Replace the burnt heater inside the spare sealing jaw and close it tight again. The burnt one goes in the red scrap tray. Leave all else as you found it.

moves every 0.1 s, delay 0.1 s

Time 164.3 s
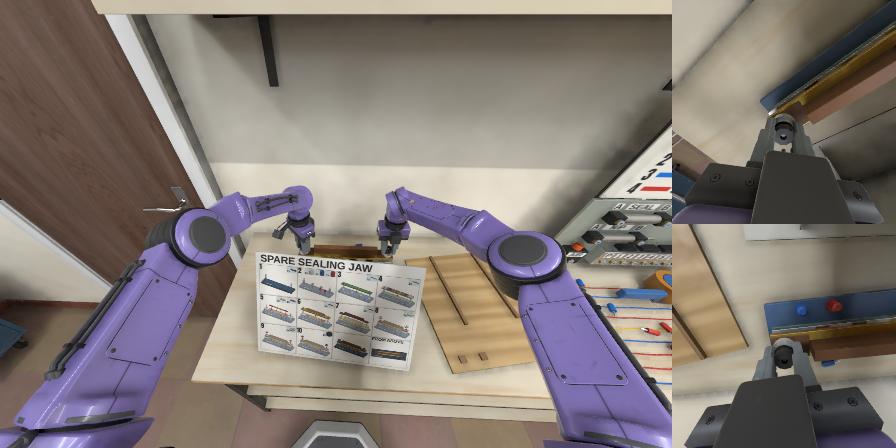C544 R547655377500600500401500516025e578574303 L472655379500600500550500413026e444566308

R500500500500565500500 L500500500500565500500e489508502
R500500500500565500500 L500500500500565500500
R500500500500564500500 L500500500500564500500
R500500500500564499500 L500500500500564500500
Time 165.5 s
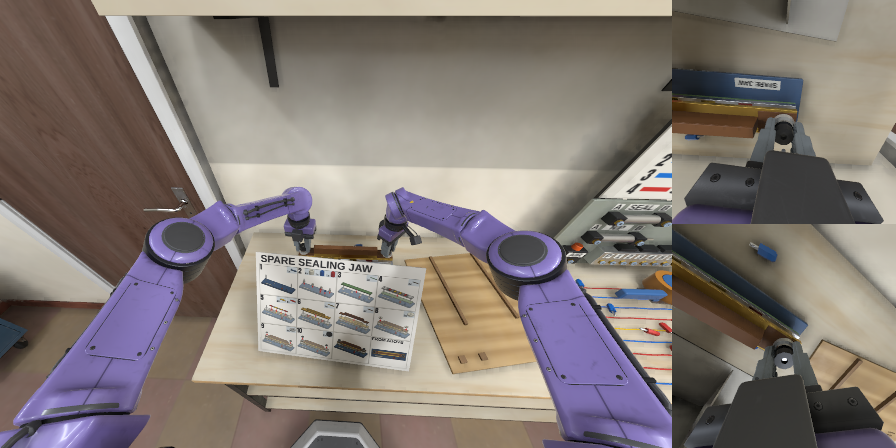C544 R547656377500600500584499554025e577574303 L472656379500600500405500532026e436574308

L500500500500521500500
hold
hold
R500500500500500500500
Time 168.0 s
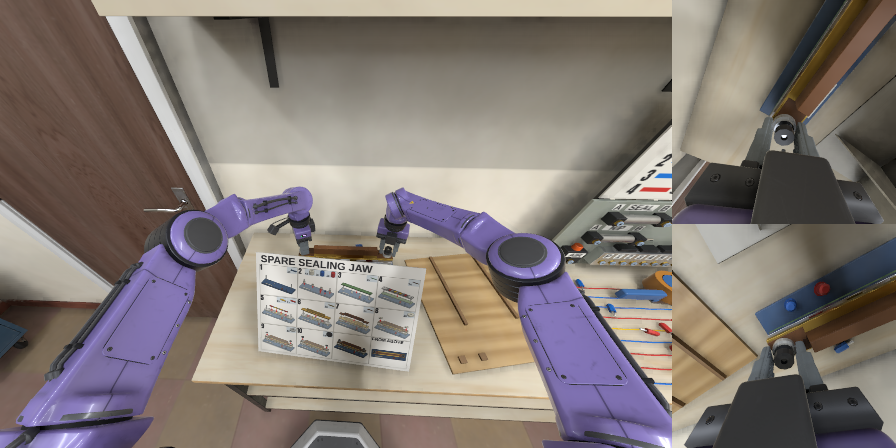C544 R547656377500600500400500503033e578575303 L472656379500600499561500421033e444567308

R500500500500438500500 L500500500501439500500
R500500500500439500500 L500500500500438500500
R500500500500439500500 L500499500500439500500
R500500500500438500500 L500499500500438500500e506498499
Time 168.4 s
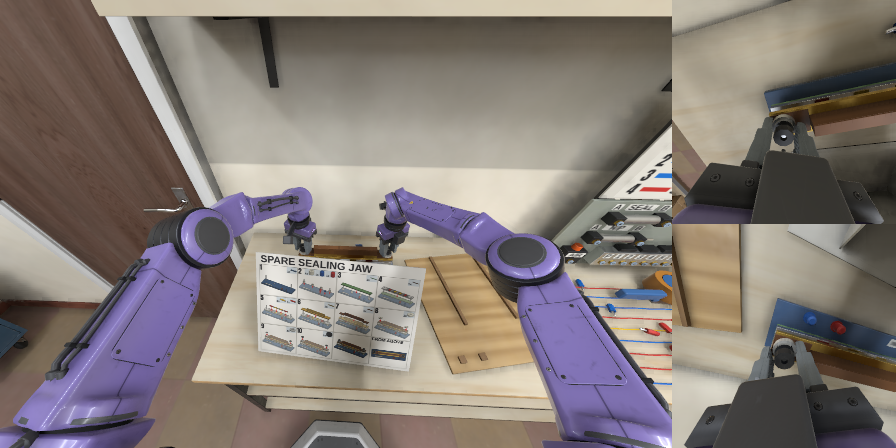C544 R547656377500600500420500440033e578575303 L472656379500600500597500476033e448565308

R500500500500438500500 L500500499500439500500
R500500500500438500500 L500500499500438500500
R500500500500439500500 L500500500500439500500
R500500499500439500500 L500500500500438500500
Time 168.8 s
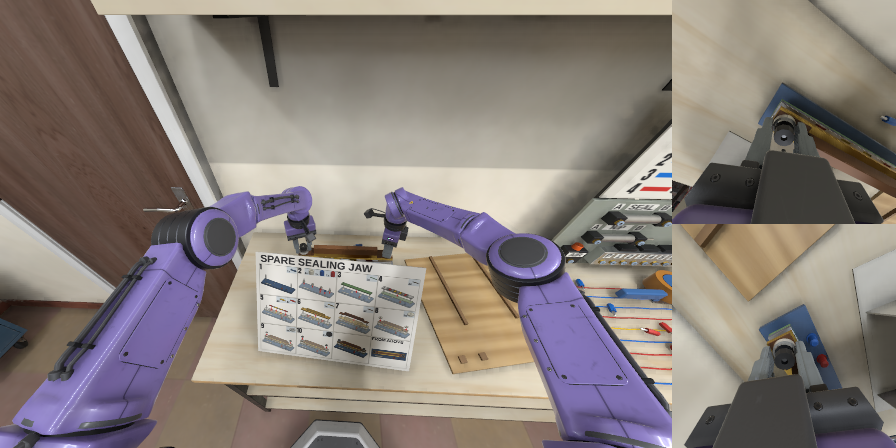C544 R547656377501600500495500400033e578575303 L472656379500600500581500559033e451564307

R501500499500438500500 L500500500500439500500
R500500500499442500500 L500499500500442500500
R500500500499460500500 L500499500500460500500
R499500500500480500500
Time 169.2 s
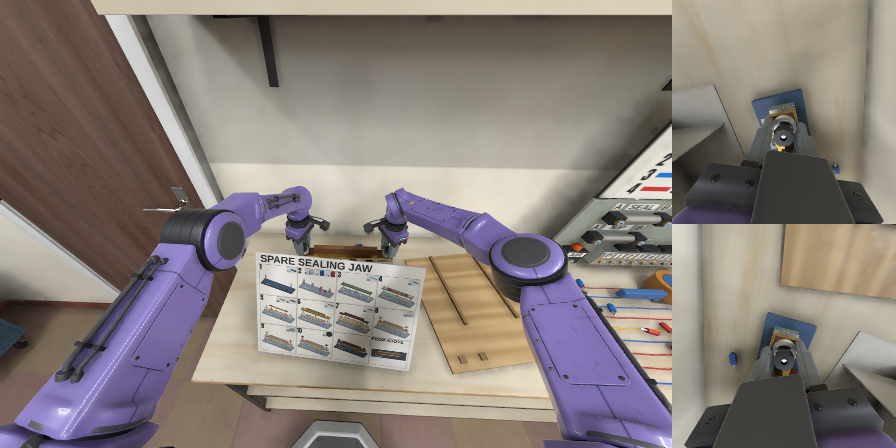C544 R547656377501600500556500417033e578576303 L472656379500600500529500596033e454563306

L500500500500495501500
hold
hold
R500500500499501500482 L500500500500501500483
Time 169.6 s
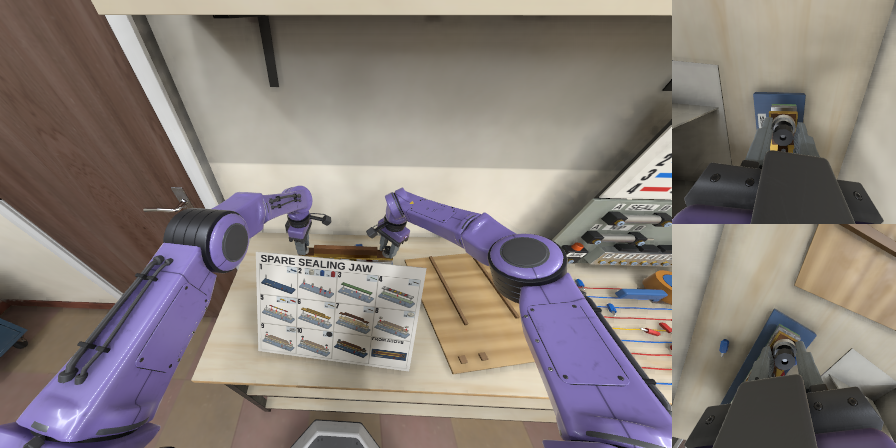C544 R547656377501600501564500423033e578575303 L472656379500600500519501598033e455563306

R500500500
hold
R500500500500500500500
R500500500500503500500 L499500500500503500500
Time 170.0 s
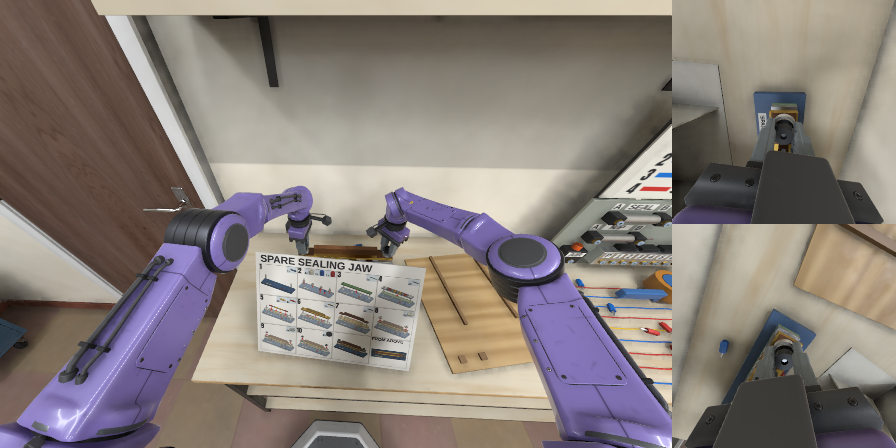C544 R547656377500600500564500423025e578576303 L472656379500600499520501598025e454563307

R500500500500521500500 L499500500500521500500
R500500500500542500500e499496500 L499500500500542500500e498500501
R500500500500557500500 L499501500500557500500e489502503
R500500500500561500500 L499501501500561500500
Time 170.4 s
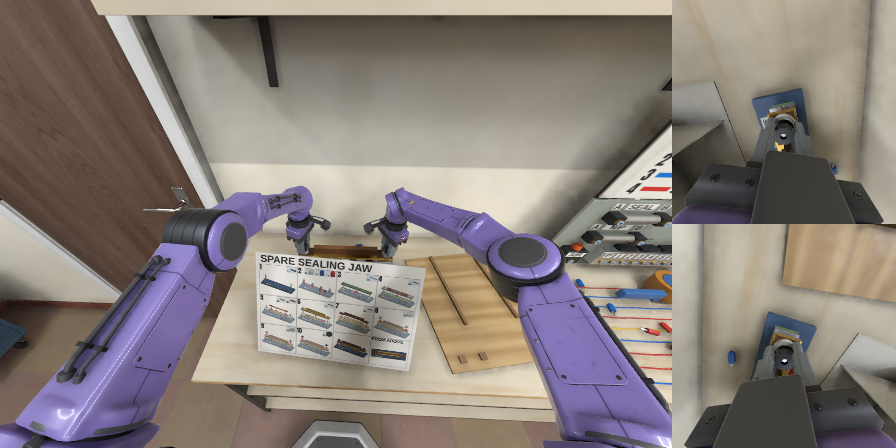C544 R547656377500600500527500404025e577575304 L472656379500600500558500582025e453563307

R500500500500561500500 L499501501499561499500
R500500500500562500500 L499501501499561500500
R500500500500562500500 L499501501500562500500
R500500500500562500500 L499501501500562500500
